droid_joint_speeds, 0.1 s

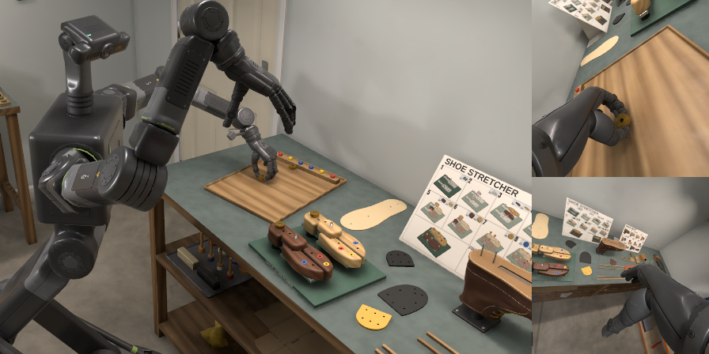R joints 128 48 -64 82 -94 115 -147, 422 -305 579, 0 0 -100, 100 0 0, 96, tips 15 -12 123, 21 106 124, 4 106 125, -13 107 122, -28 104 102. L joints 84 70 -111 65 137 -39 -63, 496 507 26, 0 0 -100, -85 53 0, 22, tips 15 -28 124, 24 -64 125, 6 -65 125, -10 -40 63, -21 -39 57. Torso joints 303. Base. Camera 364 -1353 1022, 7 88 -47, 100 -5 6

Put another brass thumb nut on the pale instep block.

[-0.01, 0.01, 0.00, 0.02, 0.00, -0.01, 0.01, 0.00, 0.000, 0.000, 0.000, 0.000, 0.000, 0.000, 0.000, 0.000, 0.000, 0.000, 0.000, 0.000, 0.000, 0.000, 0.000, 0.76, 0.17, -0.39, 0.26, -0.28, -0.25, 0.40, 0.93, -0.002, -0.010, 0.001, 0.000, 0.000, 0.000, 0.002, 0.013, 0.002, 0.000, 0.001, -0.014, 0.000, 0.000, 0.000, 0.005, 0.000, 0.000, 0.00]
